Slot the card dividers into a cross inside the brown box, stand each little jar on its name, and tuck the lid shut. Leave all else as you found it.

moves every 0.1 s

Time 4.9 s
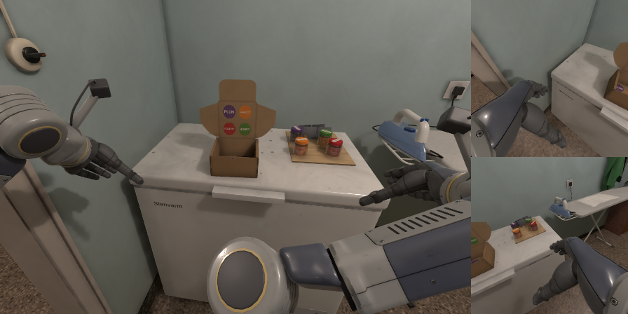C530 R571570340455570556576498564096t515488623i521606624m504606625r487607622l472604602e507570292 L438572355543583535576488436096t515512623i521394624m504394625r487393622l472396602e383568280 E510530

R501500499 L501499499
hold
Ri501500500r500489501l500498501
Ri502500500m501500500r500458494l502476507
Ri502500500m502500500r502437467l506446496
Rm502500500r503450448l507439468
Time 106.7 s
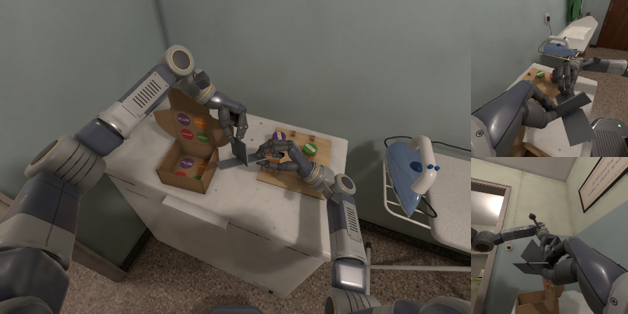C549 R517619349401517504487414549004t515538625i523557626m506558625r490540566l479539559e559637262 L500611359515588456410493456000t515462624i523450625m507448625r490457556l478459551e424584311 E500549

Rt500505500i500493500m500495500
Rt500502499i500498499m500494499
Rt501512495i499494497m500496497r500500499l500500499
Rt502522491i498491496m499493496r500500497l500500497
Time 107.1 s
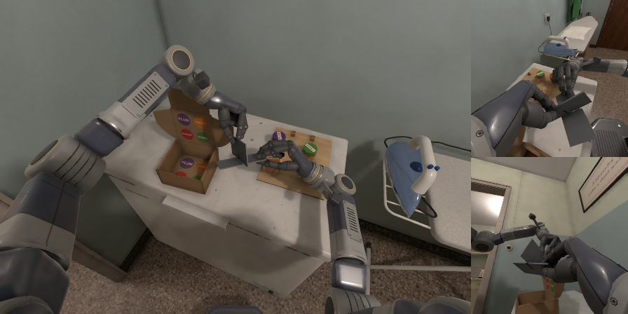C549 R517619349401517504487414549000t515539625i524554626m506553626r490540566l478539559e559637262 L500611359515588456410493456000t515462624i523450625m507448625r490457556l478459551e424584311 E500549

Rt503529487i497487495m499491494l501500497
Rt503527488i497487494m499489494r500500497
Ri496486494r500500497l501501498 L500499499t505474489i499505498m498511494
Rr500500497l501501498 L500498500t505472487i499506497m498512493
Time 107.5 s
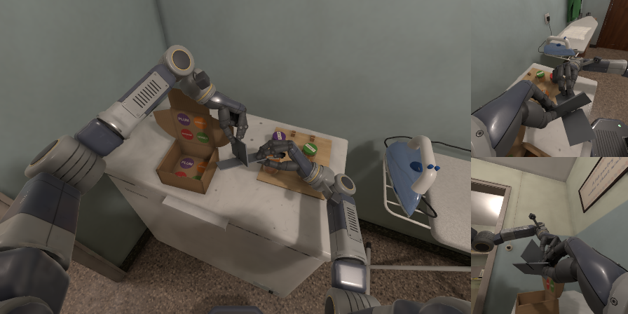C549 R517619349401517504487414549000t515541624i524553626m506554625r490540562l479540556e559637262 L500611359515588456410493456000t515462624i523450625m506448625r490457556l478459551e424584311 E500549

Rr500500497l500500498 L499496501i498506497
Rr500500497l500500498 L499493502i498506497m502510494
R500500498499500500500 L499491503i498507497m504508496
R499504499495501499500r500501498l500501498 L499493502502502500500i499507496m503509495
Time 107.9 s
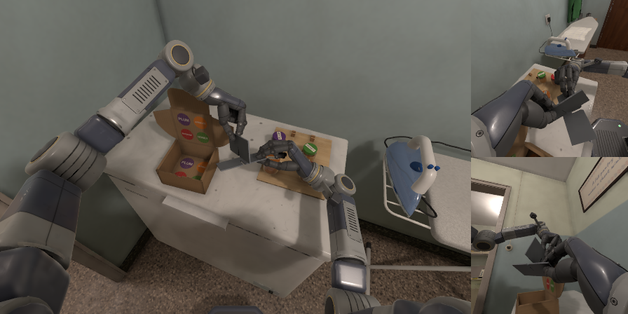C549 R517619349401517503487414550000t514542624i523554626m506554625r491540559l479540553e559637262 L499609361515588456411493456000t514461624i523450626m504449625r490457556l478459551e425582312 E500549

R499509500492503498500 L500497500504503500500
R499514500488504498500 L500502498506504500500m499512493
R498518499485505497500r499501499l500501499 L501506496507506500500
R497519499484505497500 L501508495508506500500
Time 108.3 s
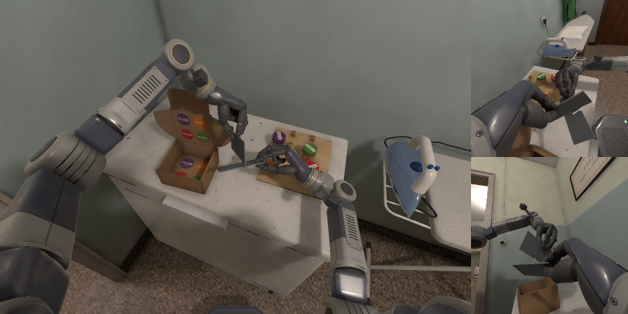C549 R517625349402521505487425565000t514542624i523554626m506554625r490541557l479541552e558638256 L500610361512592462408496462000t515461624i524450625m506448625r490457556l478459551e424583312 E500549

R498519500483505497500 L501509495508506501500e496502498
R498519501483506497500r500501499 L501509495508506501500
R498519501483506496500 L501508495509506500500
R498519500483505496500 L501508495509506500500
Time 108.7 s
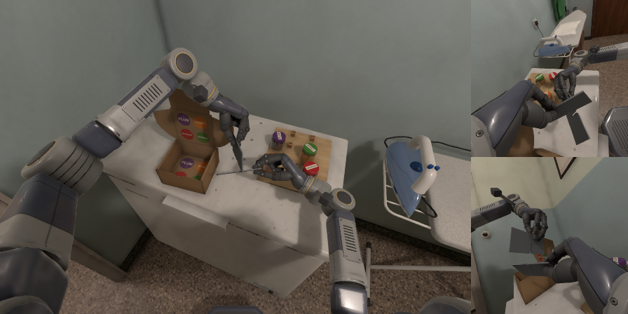C549 R516634350404528507490445583000t514542624i523554626m506554625r490542556l478542551e556639250 L500614359508596473405500470000t515461624i524450625m507448625r490457556l478459551e422585311 E500549

R498519500483505497500 L501508495508506500500
R498520501483505497500 L501509495508506501500
R498520501483505496500 L501509495508507501500
R498519501483506496500 L502509495508507500500
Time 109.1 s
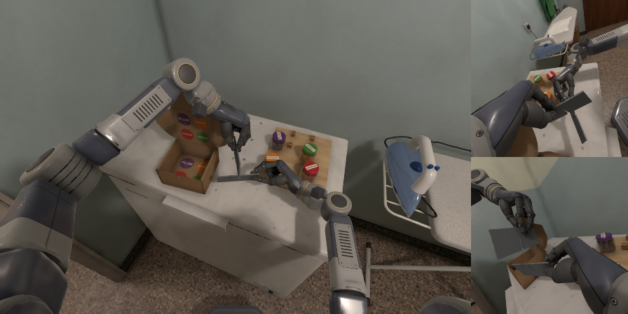C549 R515644351407535506494469595000t514542624i523554626m506554625r490542556l478542551e555639247 L500618358505599485402502480000t515461624i524450625m507448625r490457556l478459551e421587309 E500549

R497519500484506497500 L501509495508506500500
R497518500484505497500 L501508495508506500500
R498517501485504497500 L501509495508506501500
R499513501489504497500 L501510496508505501500
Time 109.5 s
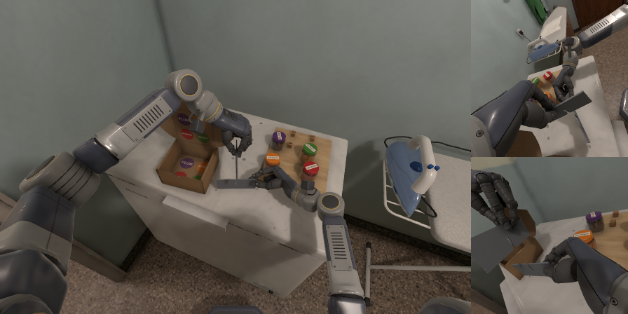C549 R514652351409541504501493600000t514542624i523554626m506554625r490542556l478542551e555639246 L501623357503600497401503490000t515461624i524450625m507448625r490457556l478459551e419591307 E500549

R500508500492503498500 L501511497507505500500
R500503499 L501513497e499506497
L500515498502501500500e499505497
L500513498
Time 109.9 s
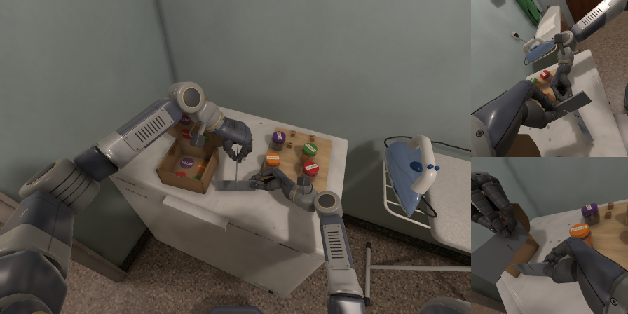C549 R514655352410543503504500600000t514542624i523554626m506554625r490542556l478542551e555639246 L501629357503600504400503495000t515461624i524450625m507448625r490457556l478459551e418594306 E500549

L500508498
R500500499 L500503499
hold
hold
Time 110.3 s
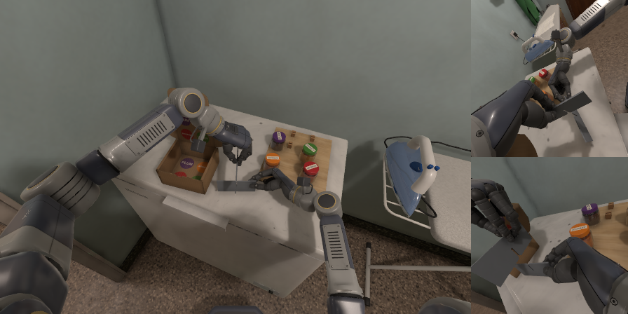C549 R514655352410543503504500600000t514542624i523554626m506554625r490542556l478542551e555639246 L501631357503600504400503495000t515461624i524450625m507448625r490457556l478459551e418595305 E500549

hold
R500501499500501500500 L499503499
R500502498501502500500 L499506499500501499500
R499504497501503500500 L499509499
R499505497501503500500 L500511499500501499500
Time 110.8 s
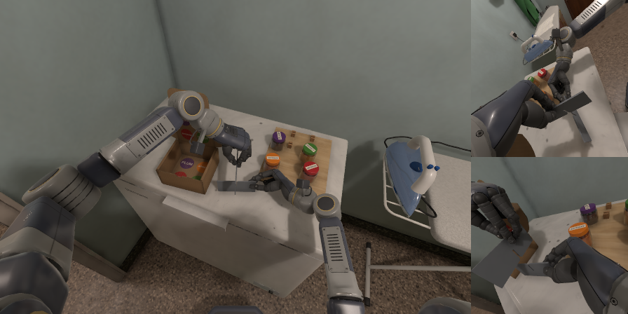C549 R514656351410543506507500600000t514542624i523554626m506554625r490542556l478542551e555639244 L501634357504600504400504496000t515461624i524450625m507448625r490457556l478459551e419597304 E500549

R500505498501502500500 L500513498500501499500
R500504498 L500512498
R500503499 L499511499501500499500
L499510499
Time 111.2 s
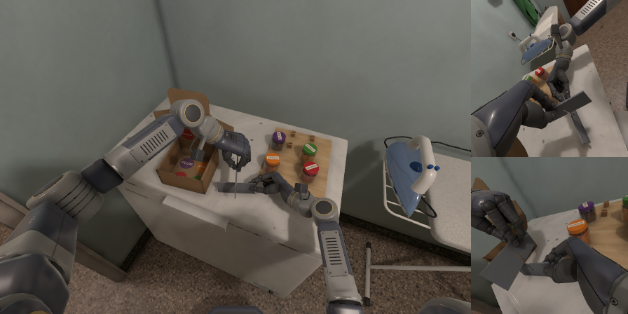C549 R514658351410543508508499600000t514542624i523554626m506554625r490542556l478542551e554639243 L501639357505600504400506497000t515461624i524450625m507448625r490457556l478459551e419600302 E500549

R500500499 L500507499
L500504499
L501502499
hold
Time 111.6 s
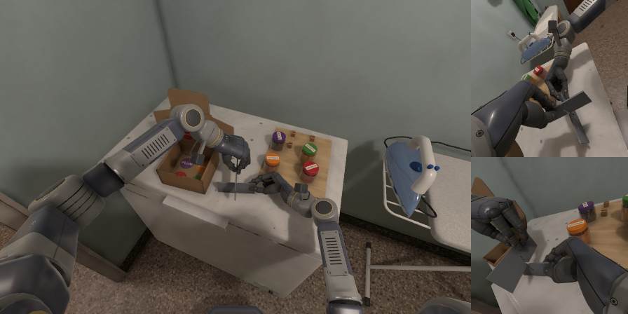C549 R514658351410543508508499600000t515542624i523554626m506554625r490542556l478542551e554639243 L501642357506600504400506496000t515461624i524450625m507448625r490457556l478459551e419601302 E500549

hold
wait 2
L500500499
L499502499
L500504498499499501500
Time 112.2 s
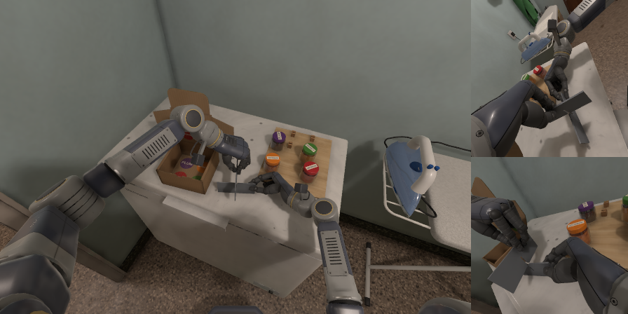C549 R514658351410543508508499600000t515542624i523554626m506554625r490542556l478542551e554639243 L501643357506600504400506496000t515461624i524450625m507448625r490457556l478459551e419602302 E500549

L500506498
L500507499
L500508499e500501500
L500508499
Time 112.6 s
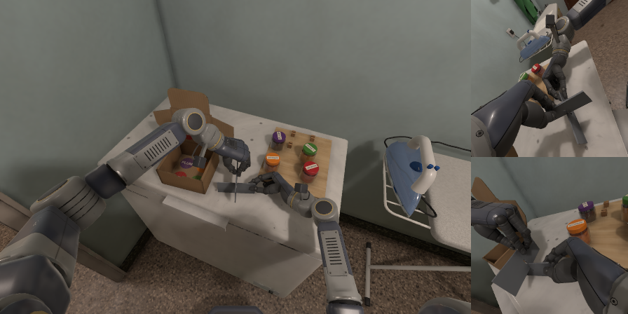C549 R514658351410543508508499600000t515542624i523554626m506554625r490542556l478542551e554639243 L501645357505600504400505496000t515461624i524450625m507448625r490457556l478459551e420602302 E500549

L499508499
L500507499
L500505499
hold
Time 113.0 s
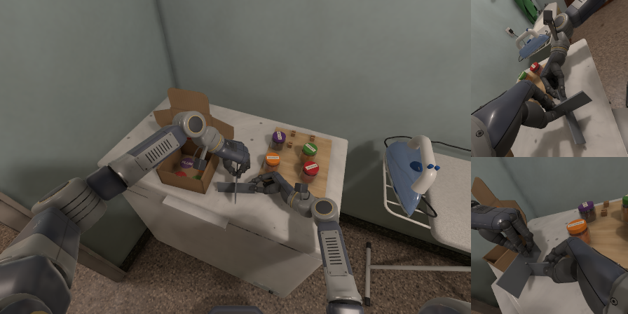C549 R514658351410543508508499600000t515542624i523554626m506554625r490542556l478542551e554639243 L501647357505600503400505496000t515461624i524450625m507448625r490457556l478459551e420603301 E500549

hold
hold
L500501499501500500500
L500501499502500501500
L500501499503499501500
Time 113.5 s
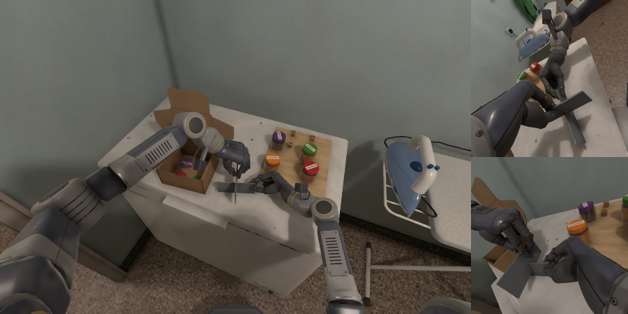C549 R514658351410543508508499600000t515542624i523554626m506554625r490542556l478542551e554639243 L501648357504600505400504495000t515461624i524450625m507448625r490457556l478459551e420603301 E500549

L500502499504499501500
L500503499
L500503499501500501500
L500504499
